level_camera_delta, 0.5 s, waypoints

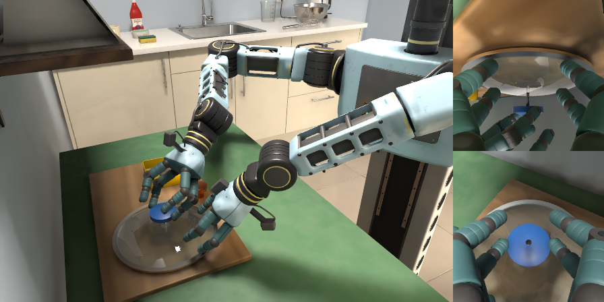R -144 418 540, -49 57 -66, -80 0 59, 43, tips 19 -30 131, 19 30 131, -19 31 132, -19 -31 132. L -59 464 522, -63 76 17, -25 0 -97, 64, tips 18 41 131, 19 -40 131, -19 -42 131, -19 41 131. Base. Camera 512, -1 48 88, 100 2 0

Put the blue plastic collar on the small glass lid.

R499516499500500500499t500500500i500500500m500479495r500521495 L500508500499500500503t500501500i500499501m500500500r500500500 B500500500
